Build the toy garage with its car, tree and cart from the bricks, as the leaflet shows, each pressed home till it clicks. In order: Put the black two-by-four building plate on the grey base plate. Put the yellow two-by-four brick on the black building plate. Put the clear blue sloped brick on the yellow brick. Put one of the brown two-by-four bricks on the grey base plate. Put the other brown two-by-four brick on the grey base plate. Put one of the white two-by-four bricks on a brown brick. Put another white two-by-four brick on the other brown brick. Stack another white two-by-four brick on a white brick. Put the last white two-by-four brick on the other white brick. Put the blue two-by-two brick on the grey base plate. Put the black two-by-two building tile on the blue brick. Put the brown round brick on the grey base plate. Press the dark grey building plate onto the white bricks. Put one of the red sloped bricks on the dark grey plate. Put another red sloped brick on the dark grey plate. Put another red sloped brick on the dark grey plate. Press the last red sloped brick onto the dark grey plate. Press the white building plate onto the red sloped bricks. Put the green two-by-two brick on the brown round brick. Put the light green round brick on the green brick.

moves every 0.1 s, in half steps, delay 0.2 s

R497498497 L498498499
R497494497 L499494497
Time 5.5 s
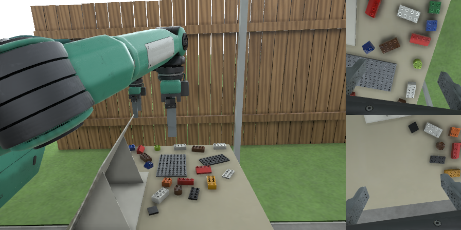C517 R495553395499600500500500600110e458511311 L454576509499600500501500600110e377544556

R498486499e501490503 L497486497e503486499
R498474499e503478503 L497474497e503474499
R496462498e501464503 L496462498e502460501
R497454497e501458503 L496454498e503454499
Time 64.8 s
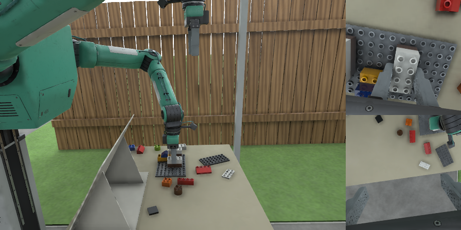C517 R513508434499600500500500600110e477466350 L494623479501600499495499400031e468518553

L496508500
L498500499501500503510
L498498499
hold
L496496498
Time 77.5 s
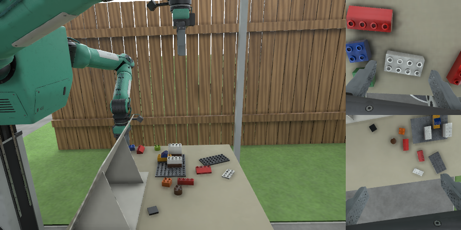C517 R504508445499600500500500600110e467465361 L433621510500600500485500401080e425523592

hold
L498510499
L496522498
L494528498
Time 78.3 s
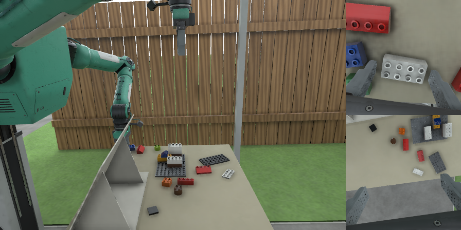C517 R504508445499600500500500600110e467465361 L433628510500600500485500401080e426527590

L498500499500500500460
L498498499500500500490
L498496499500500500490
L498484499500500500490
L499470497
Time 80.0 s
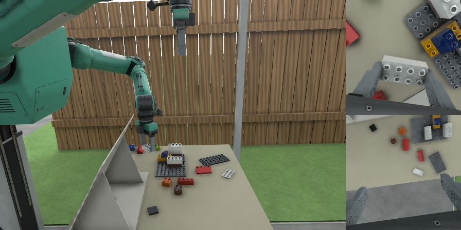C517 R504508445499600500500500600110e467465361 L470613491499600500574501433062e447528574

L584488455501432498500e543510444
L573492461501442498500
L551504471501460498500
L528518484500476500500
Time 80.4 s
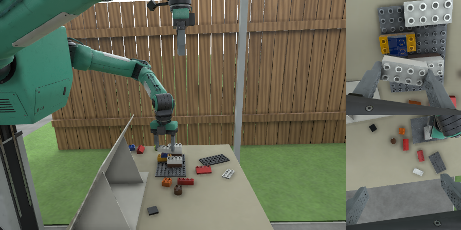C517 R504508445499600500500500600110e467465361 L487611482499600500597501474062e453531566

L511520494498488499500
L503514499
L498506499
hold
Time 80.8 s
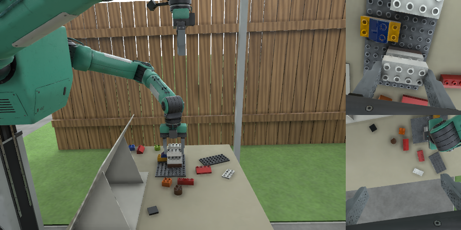C517 R504508445499600500500500600110e467465361 L495614478500600500600500495062e457533560

hold
hold
L498502499
L496506498502500501500
L497508497
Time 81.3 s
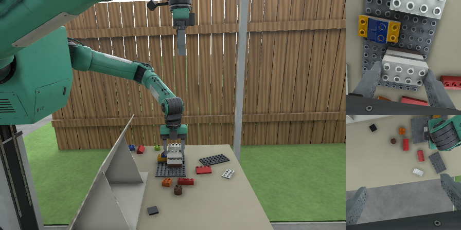C517 R504508445499600500500500600110e467465361 L495615478500600500600500496062e456534560

L499508497
L499502497
L496496498
L496502498
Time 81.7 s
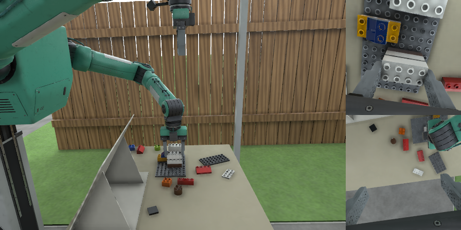C517 R504508445499600500500500600110e467465361 L495617478500600500600501496062e457535559

L498514499
L498520499
L497526501
L497522501
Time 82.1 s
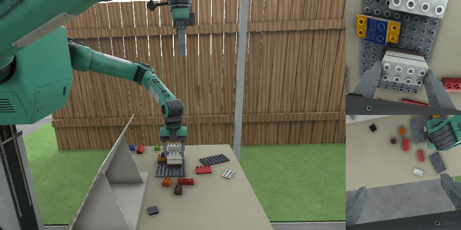C517 R504508445499600500500500600110e467465361 L495617478500600500600500496062e457535559

hold
hold
hold
L498510499
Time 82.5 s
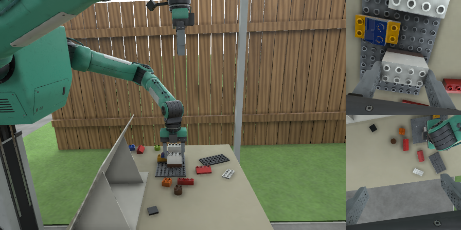C517 R504508445499600500500500600110e467465361 L495618478500600500600500496062e456536558

L498502499500500500510
L498500499
hold
hold
L496492498
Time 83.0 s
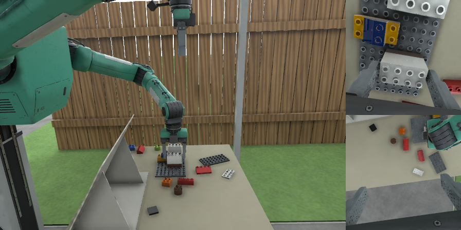C517 R504508445499600500500500600110e467465361 L495619478500600500600500496072e456536558

L498484499
L498472499
L493464506500504500500
L484462513500512500500e497474518
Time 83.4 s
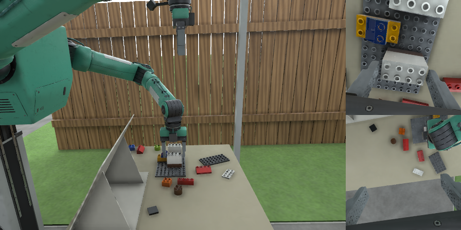C517 R504508445499600500500500600110e467465361 L495617478500600500600500496072e456535559

L463472530501524498500
L444486546501536498500
L425502566502550501500
L413510578502560501475
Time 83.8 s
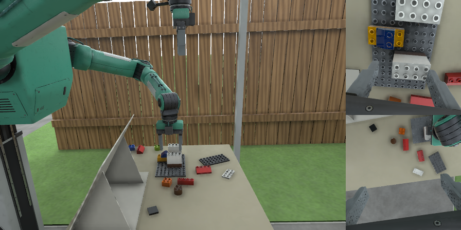C517 R504508445499600500500500600110e467465361 L488610484501600500598499479072e453530567

L406514584500566500500
L402514585499566502500
L402514585501566503500e421472569
L402516585502566501500e416470565
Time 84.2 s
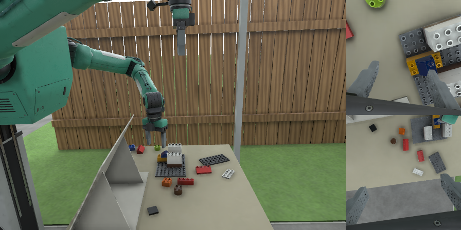C517 R504508445499600500500500600110e467465361 L469613501501600500579499438072e437526583

L404514585502566501500
L407514582502564501500
L418512572502556501500
L430512558502546501500
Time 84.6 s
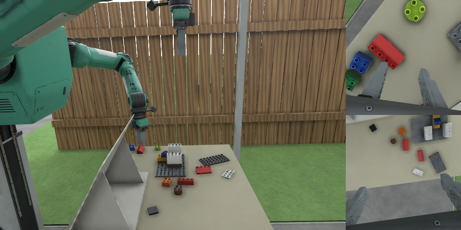C517 R504508445499600500500500600110e467465361 L449616519500600500541500409047e418520597

L453514539500532500500
L473518523500520500500
L487516510
L495512502
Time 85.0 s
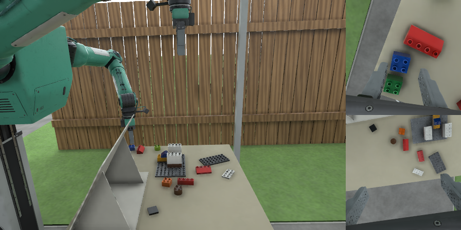C517 R504508445499600500500500600110e467465361 L439620528501600500517500401047e405517602

L498506499
hold
hold
L499498497
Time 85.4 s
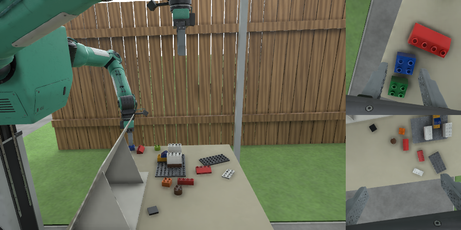C517 R504508445499600500500500600110e467465361 L438622529500600500516500401047e406517601

hold
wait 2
L501500498
hold
hold
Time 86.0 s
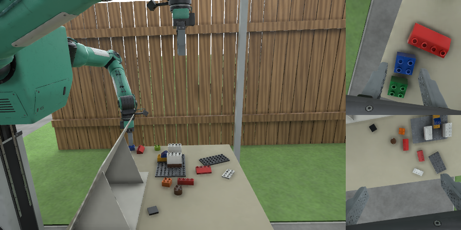C517 R504508445499600500500500600110e467465361 L438622529500600500516500401047e406517601

hold
L497510497
L495522496
L495528496
L496526498
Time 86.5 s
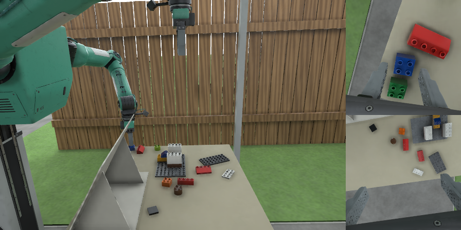C517 R504508445499600500500500600110e467465361 L439623529500600500516500401047e406518601

L496520498
L497510497500500500460
L499504497500500500460
L498500499500500500460
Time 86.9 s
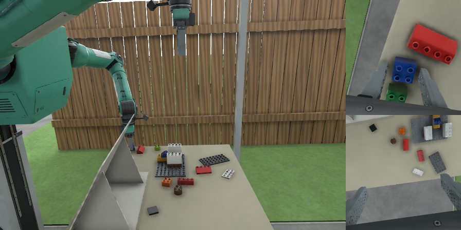C517 R504508445499600500500500600110e467465361 L438628528500600500516500401047e409521600

L498498499500500500490
L498496499502500501490
L498484499500500500490
L500470496
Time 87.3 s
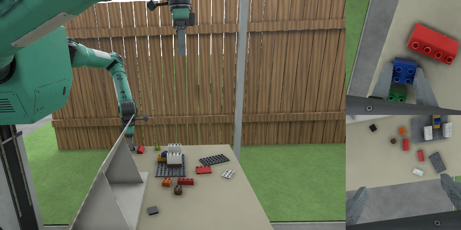C517 R504508445499600500500500600110e467465361 L438629528500600500516500401030e409521600

L505460487500502500500
L514456471e525490493
L535464443500506500500
L553476416500508500500
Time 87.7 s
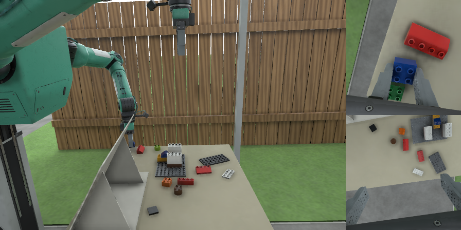C517 R504508445499600500500500600110e467465361 L439623527500600500516500401030e408519600

L565490397500510500500
L571496389500510500500
L572500385500512500500
L570500384500512500500
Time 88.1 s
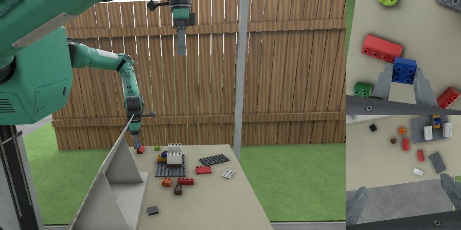C517 R504508445499600500500500600110e467466361 L453619507500600500509500400030e431524588

L569500386498510499500e597518402
L571498389499510497500
L566500393501510498500
L557506405500510500500
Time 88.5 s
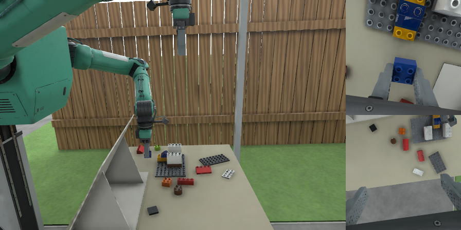C517 R504508445499600500500500600110e467465361 L466619486499600500502500400030e448528573

L542514431
L523522460498504499500
L509522484
L502514496
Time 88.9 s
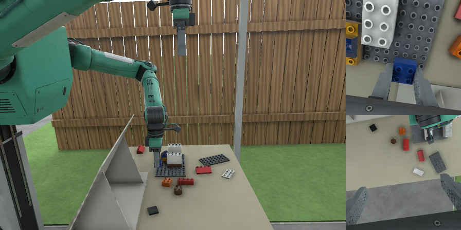C517 R504508445499600500500500600110e467465361 L477622468499600501496501400030e461532554

L499506502
hold
hold
hold
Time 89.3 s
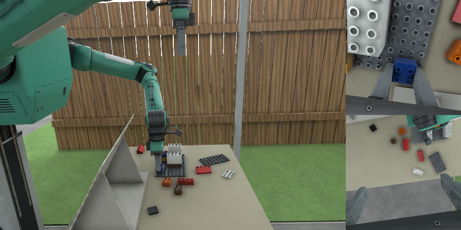C517 R504508445499600500500500600110e467465361 L478625467500600500495500400030e461534552

hold
hold
hold
L497498501
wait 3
L497502497
L497506497
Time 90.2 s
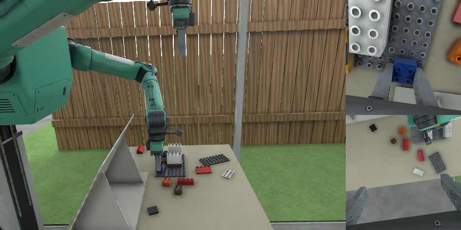C517 R504508445499600500500500600110e467465361 L478625468500600500495500400030e461534552

L496510498500498500500
L496510498
L496504498
L496496498
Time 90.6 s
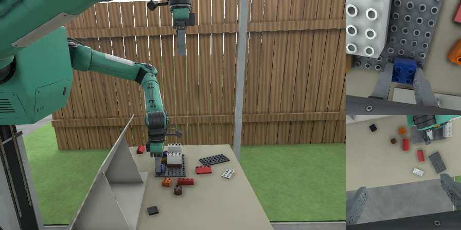C517 R504508445499600500500500600110e467465361 L478626467500600500496500400030e461535552

L497502501
L497510501
L497516501
L497518501
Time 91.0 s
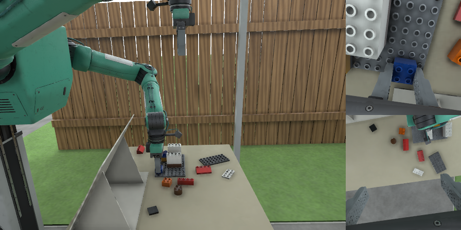C517 R504508445499600500500500600110e467465361 L477627467500600500496500400030e461535552

L497514501
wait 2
L497508501
L497502501502500501510
L496500498
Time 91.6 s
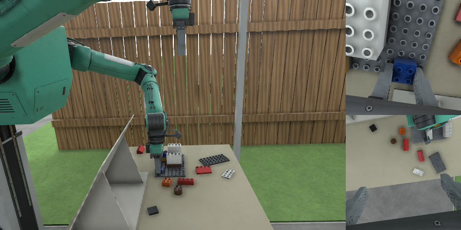C517 R504508445499600500500500600110e467465361 L477627467500600500496500400030e461536551

hold
hold
L498494499
L500484500
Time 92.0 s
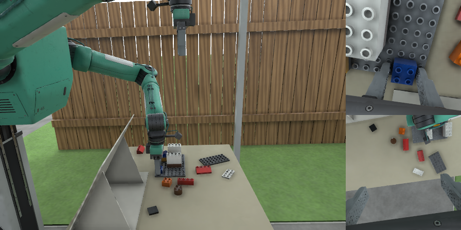C517 R504508445499600500500500600110e467465361 L477628467500600501496501400040e461536551

L500468500
L499438497
L499410493e511452511
L502392484498498499500e515440506
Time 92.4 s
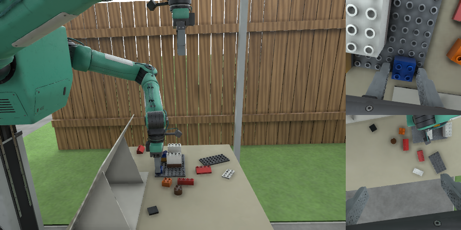C517 R504508445499600500500500600110e467465361 L477625467500600501496501400040e461534552

L505390472500496500505
L511400457500494500500
L515420443500492500500
L520444426500488500500
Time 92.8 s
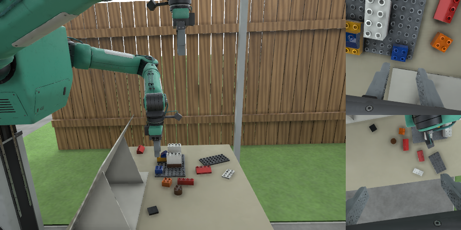C517 R504508445499600500500500600110e467465361 L478604464500600500497500400043e464523553

L523466408502484501500
L524484391500482500500
L519494378500480500500
L502498375500478500500e523514377
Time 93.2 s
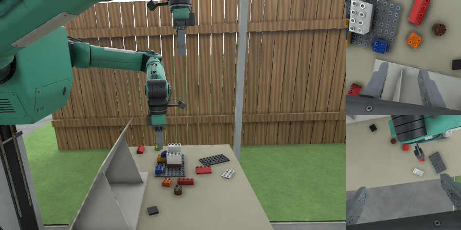C517 R504508445499600500500500600110e467465361 L482592449500600500506500400045e470519540

L484500378500478500500e515510381
L468506400498482499500e506514403
L461518423498486499500e499520424
L464548446498488499500
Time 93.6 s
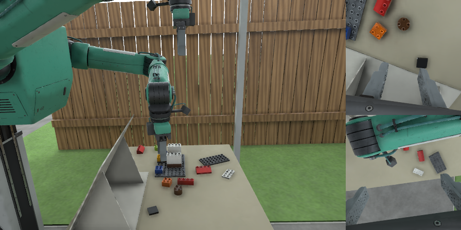C517 R504508445499600500500500600110e467465361 L484591424499600501521501402045e475521515

L470576457498492499500
L479598472500494500500
L487606484
L492590492
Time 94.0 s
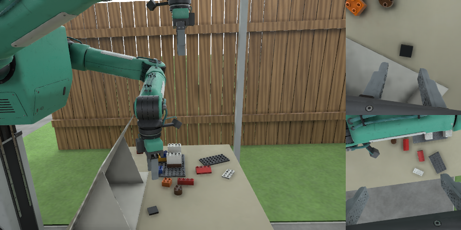C517 R504508445499600500500500600110e467465361 L477600410499600500530500404045e474528502

L496562498
L499536502499500497500
L498520504
hold
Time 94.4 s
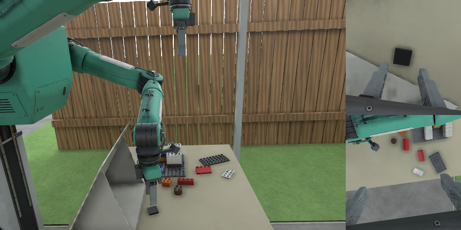C517 R504508445499600500500500600110e467465361 L475620408499600501531501405045e470540497

L497500501
hold
hold
L498512504
L498526504e495510496
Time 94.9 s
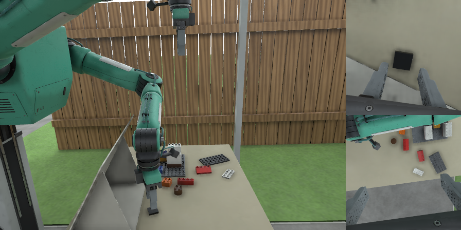C517 R504508445499600500500500600110e467465361 L475622408500600500531500405045e470540497

L498534504e494514493
L499530502
L499522502
L497512501
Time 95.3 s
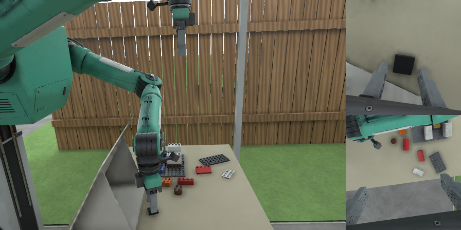C517 R504508445499600500500500600110e467465361 L475626408500600500531500405045e469542496

L497506501
L497502501500500500460
L498500499500500500460
L498498499500500500460
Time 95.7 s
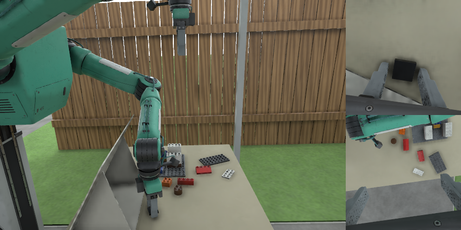C517 R504508445499600500500500600110e467465361 L475630408500600500531500405045e468544496

hold
hold
hold
L499498502500500500460
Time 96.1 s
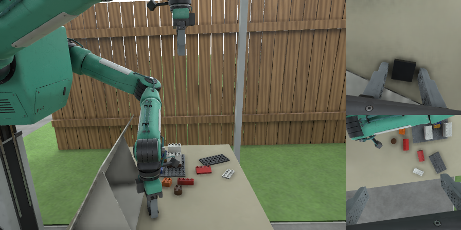C517 R504508445499600500500500600110e467465361 L475630408500600500531500405045e468544496

L499498502500500500490
L497496501500500500490
L497484501500500500490
L498470504
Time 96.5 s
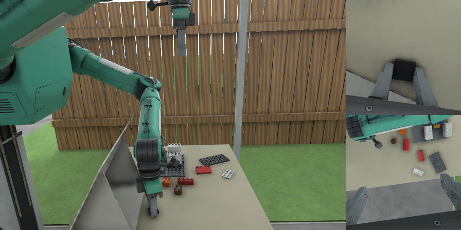C517 R504508445499600500500500600110e467465361 L475630408500600500531501405031e468544496

L500458515500502500500
L499452532500506500500
L503458566500512500500
L502470598500518500500e512468596
